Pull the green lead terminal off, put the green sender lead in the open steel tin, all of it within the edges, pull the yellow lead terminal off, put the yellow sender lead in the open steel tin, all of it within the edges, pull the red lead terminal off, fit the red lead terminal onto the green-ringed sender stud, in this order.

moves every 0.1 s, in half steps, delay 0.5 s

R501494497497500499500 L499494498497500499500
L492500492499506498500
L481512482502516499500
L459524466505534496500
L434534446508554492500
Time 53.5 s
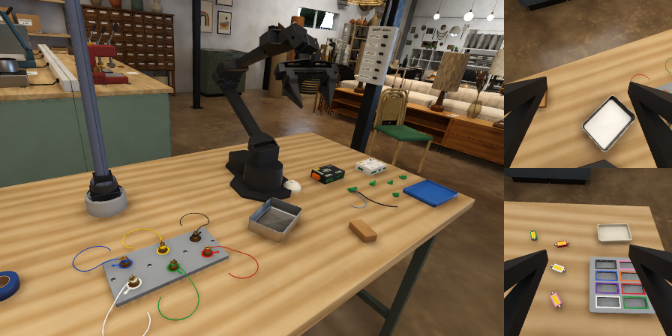C526 R344570292548556432423489437066 L540536411516567428403498477066

L412542430509572485500
L397550421511582480493
L391552417508584474500
L388548416505584472490
L388546414502584466500
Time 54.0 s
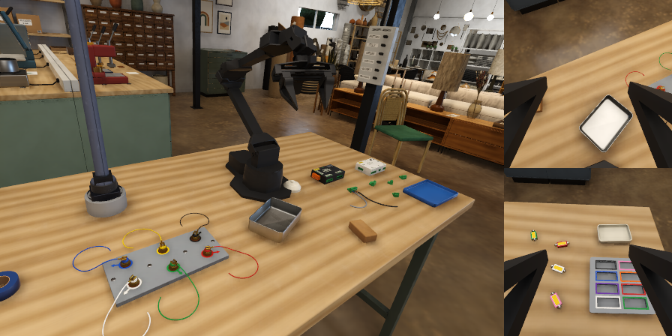C526 R344570292548556432423489437066 L536537408509568427401500487066

L390548415501584462489
L392548415499584459500
L392554415498584455490
L394560418494582452500
L394566420493582450494
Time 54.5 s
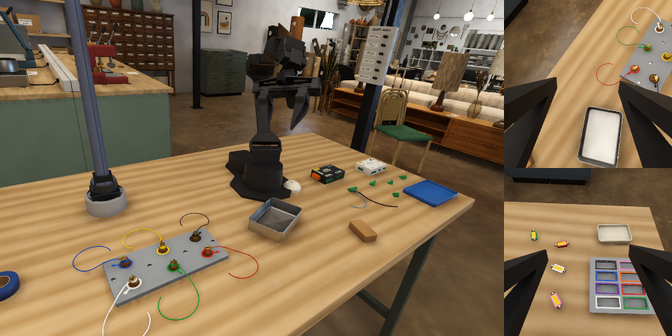C526 R344570292548556432423489437066 L516547393481573434410514541049

L399570425491584449500
L402576428490584448500
L409582433490584448500
L414590435488584448500
L423598440489582450500
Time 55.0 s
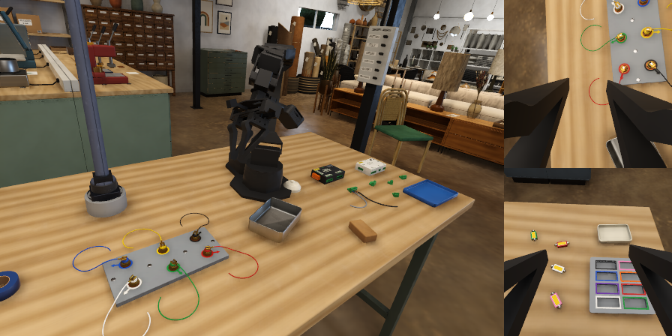C526 R344570292548556432423489437066 L496559377471581450455535582026

L433604447489576457500
L448606462494562466500
L466604478497542477500
L482586488498524486500
L492564497
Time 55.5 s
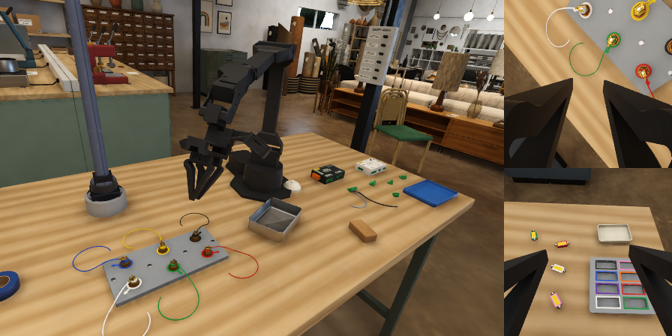C526 R344570292548556432423489437066 L479577365477589462521543588025

L498540501
L498518501499504498500
L497506499
hold
hold
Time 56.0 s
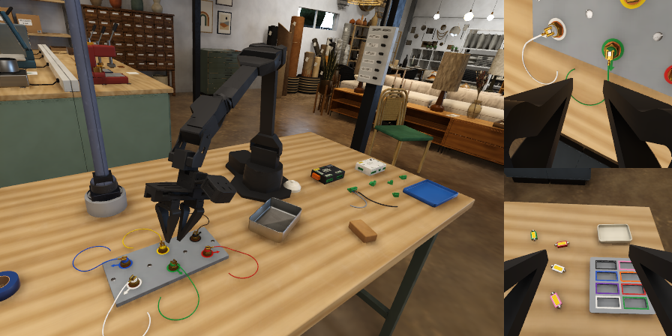C526 R344570292548556432423489437066 L471597360483593468557536574025

L501502497499500503500
L505512496500496504500
L512526492501490508500
L516538493501486513500
L516544491501486513500
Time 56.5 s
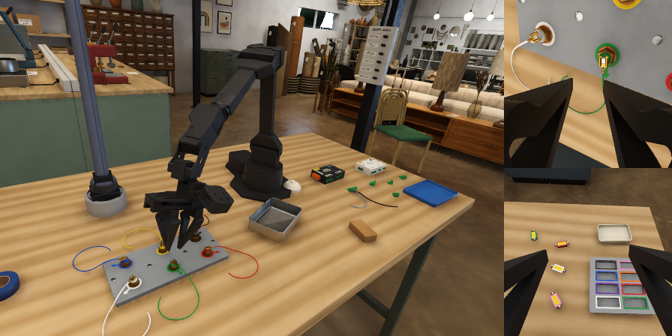C526 R344570292548556432423489437066 L471601360484593468559535573025

L512542492
L508534494500494504500
L505524496
L503514497
L501508497
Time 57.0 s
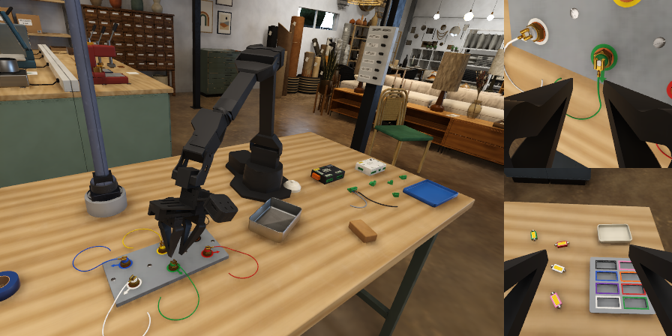C526 R344570292548556432423489437066 L473606359481593468554537576025

hold
hold
L501498497498500501475
hold
hold
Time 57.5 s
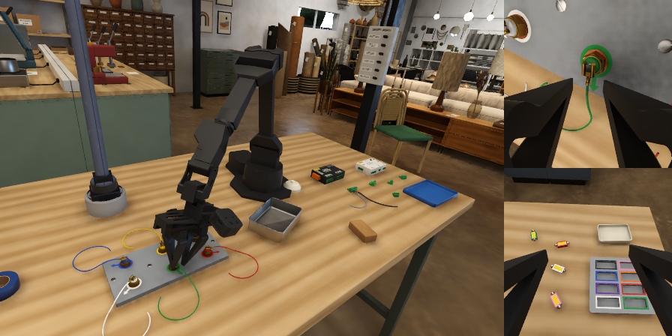C526 R344570292548556432423489437066 L474612359480593468550538578025

hold
hold
L504494494
L509490485497498499500
L515488480
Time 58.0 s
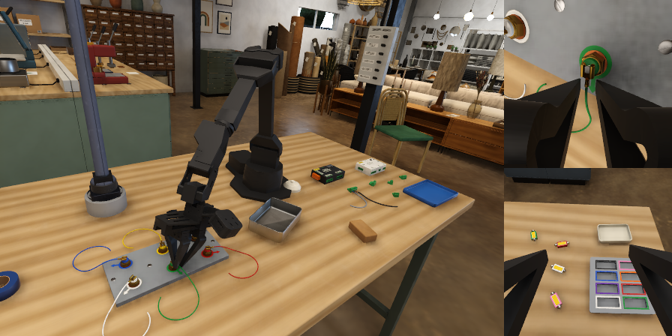C526 R344570292548556432423489437066 L474612359480593468550538578008

L522488475496496500500
L526488471
L530488469
L530488469
L523488472496498500500
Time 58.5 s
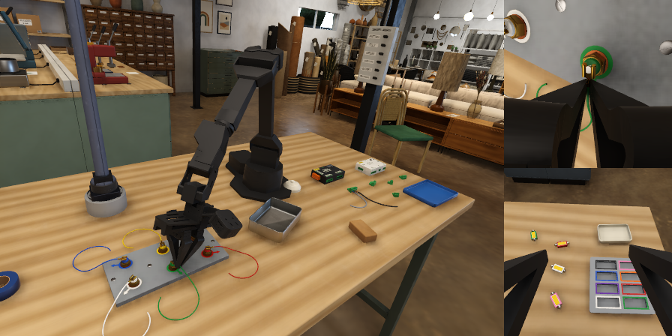C526 R344570292548556432423489437066 L474612358479593468550538578002

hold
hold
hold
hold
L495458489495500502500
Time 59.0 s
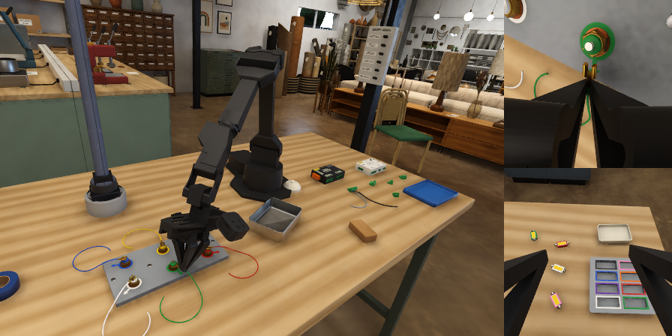C526 R344570292548556432423489437066 L477612356480593468549538579002

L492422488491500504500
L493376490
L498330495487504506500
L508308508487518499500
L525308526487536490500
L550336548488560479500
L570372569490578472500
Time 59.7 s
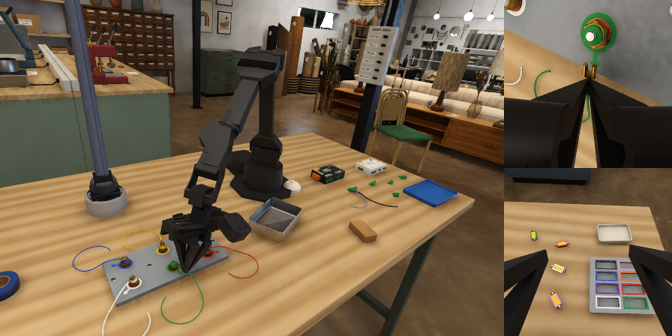C526 R344570292548556432423489437066 L478611355481593469550537579002

L588406585491586469500
L600430596491586469500
L606452606494582472500
L611464613497576473500
L617476616498566477500
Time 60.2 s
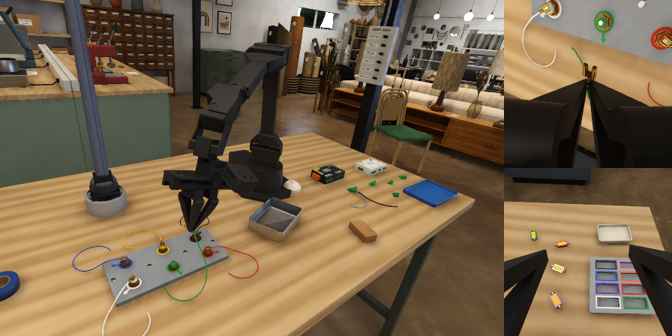C526 R344570292548556432423489437066 L481585359480593471564535568002

L619486620499558478500
L619492620501546482500
L616498619502536486500
L610498609501522488500
L597500595503512492500
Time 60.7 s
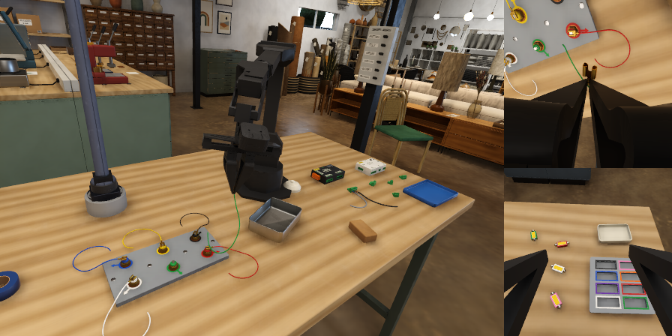C526 R344570292548556432423489437066 L499575377485597480597518517002

L581498578501504493500
L565498563502498495500
L547496547
L532494534
L518494521
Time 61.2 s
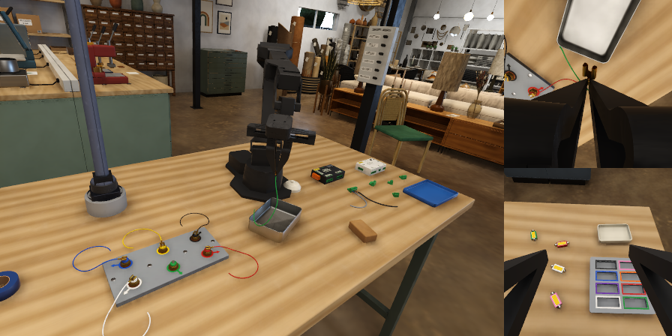C526 R344570292548556432423489437066 L521575400491599487598507483002

L510494513497498499500
hold
hold
hold
L499492503
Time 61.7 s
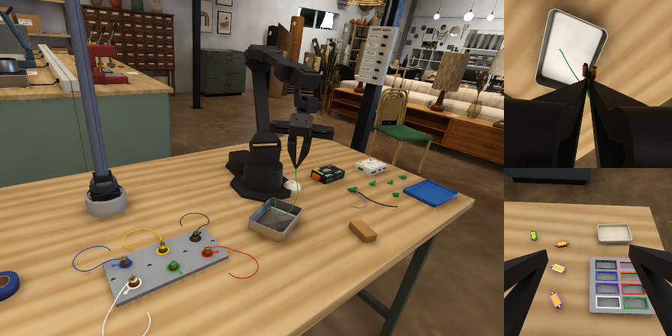C526 R344570292548556432423489437066 L534576411494599490598504482002

hold
hold
hold
hold
hold
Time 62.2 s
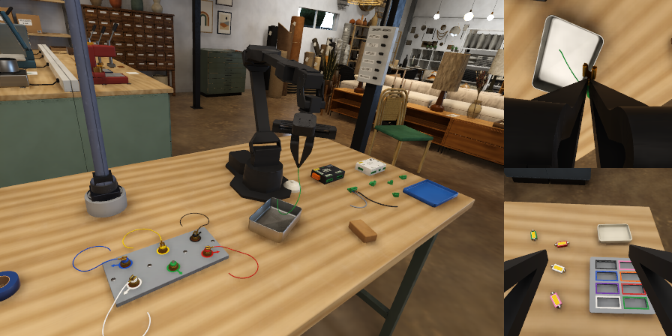C526 R344570292548556432423489437066 L535576412494599490598504483002

hold
hold
hold
L489502505496504500500
L479516507496508500500
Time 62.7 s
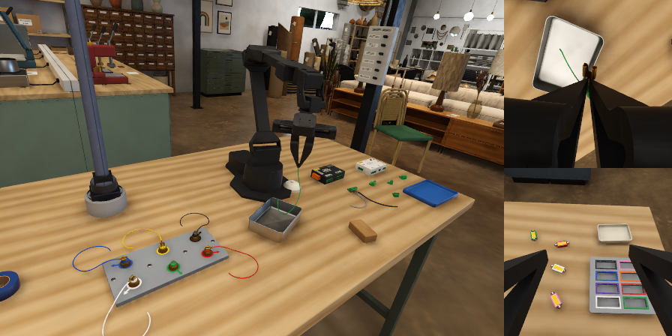C526 R344570292548556432423489437066 L535576413494599491598505483002

L478552505496506500500
L486586502498500501500
L497610499500492500500
L507622497502488499500
L510626498502490499500
L512622501502492499500
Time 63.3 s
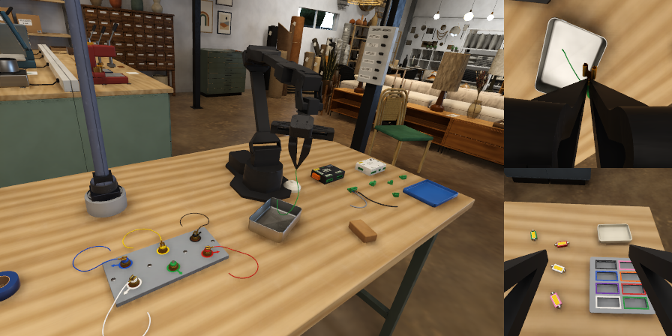C526 R344570292548556432423489437066 L534578413493599491598505481002

L511610504502494499500
L509594505
L506570504501496497500
L503550503
L501530502
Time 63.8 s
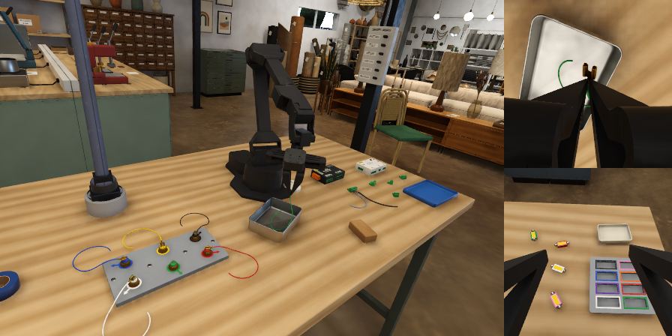C526 R344570292548556432423489437066 L533599413494599491599505485002

hold
hold
hold
L500502500500500500511
hold
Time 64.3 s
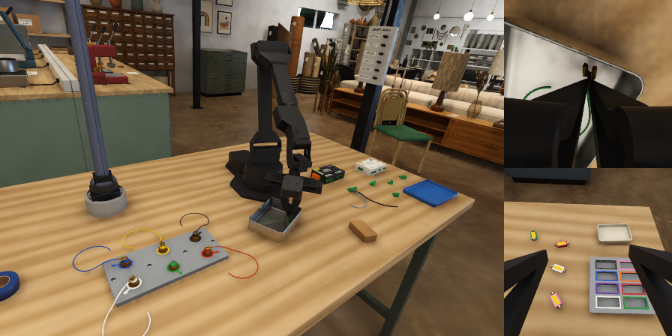C526 R344570292548556432423489437066 L535615414495599491599504488002

hold
L500502500
L500498500
L499474494497502499500
L494446485493502499500
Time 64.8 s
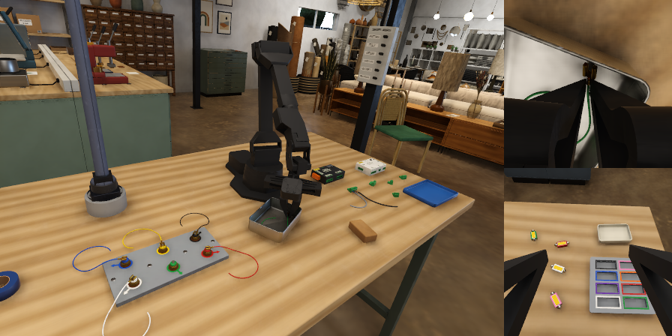C526 R344570292548556432423489437066 L535616414495600491599503488008

L474412472488498499500
L447392460485492500500
L415398450482484504500
L389416442479478507500
L374442438483476510500
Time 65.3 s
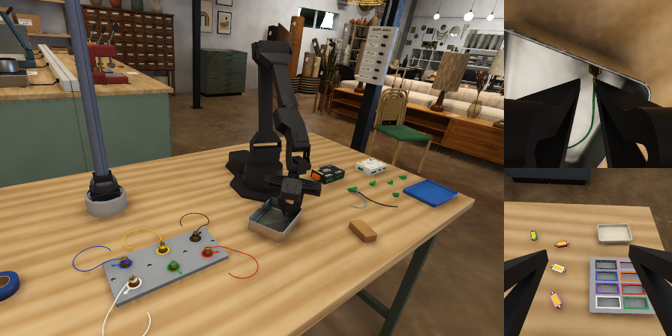C526 R344570292548556432423489437066 L534615414495600493599504488013

L365462437487476515511
L361476433490476517500
L356486433491474519500
L353492430492470521500
L353494430492468521500
